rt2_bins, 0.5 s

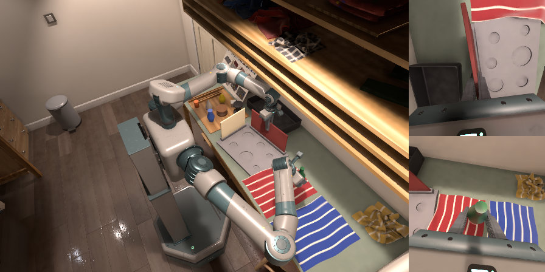R 539 -401 171, 55 -1 -83, -2 -100 0, 47. L 639 -11 130, 0 0 -100, -99 -13 0, 8. Base. Camera -90 -838 1318, 23 62 -75, 88 -46 -11

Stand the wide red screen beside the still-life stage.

0 128 128 128 128 128 128 174 128 128 128 128 128 128 254 128 128 128
